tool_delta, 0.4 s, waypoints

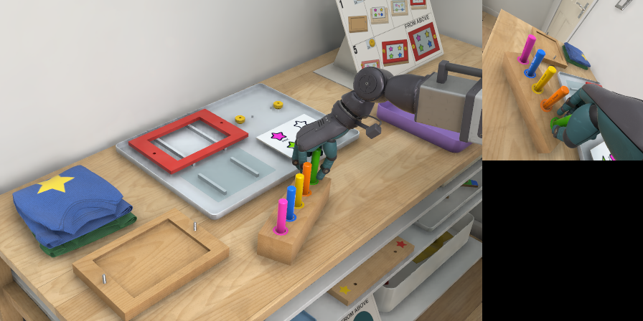R 173 767 1079, 2 100 1, -100 2 -6, 15, tips 15 32 123, 21 67 123, 4 59 123, -9 31 78, -18 32 70. Base. Camera 842, 2 56 83, 100 -3 0

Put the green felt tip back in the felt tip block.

R500500500500500500501t500500499i500500500m500502500r500500500l501500500
